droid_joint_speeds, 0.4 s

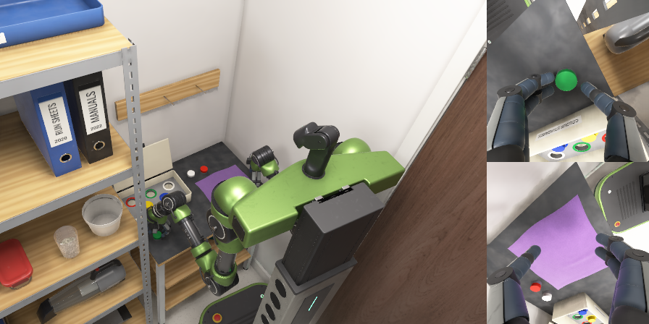R joints -14 3 126 -22 -94 -152, 482 -160 856, 0 0 -100, -93 37 0, 84, tips 0 -51 146, 12 50 147, -12 50 147. L joints 10 -7 123 -30 -88 -137, 428 339 785, 0 0 -100, 50 87 0, 40, tips 0 29 146, 12 -28 146, -12 -29 147. Torso joints 528. Camera -503 669 2295, 55 -42 -72, -48 -86 14

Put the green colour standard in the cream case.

[0.00, 0.00, 0.00, 0.00, 0.00, 0.00, 0.33, 0.000, 0.000, 0.000, 0.000, 0.000, 0.000, 0.000, 0.000, 0.000, 0.00, -0.02, -0.07, 0.00, 0.08, 0.05, 0.87, 0.000, -0.013, 0.000, 0.000, 0.013, 0.000, 0.000, 0.008, 0.000, 0.000]
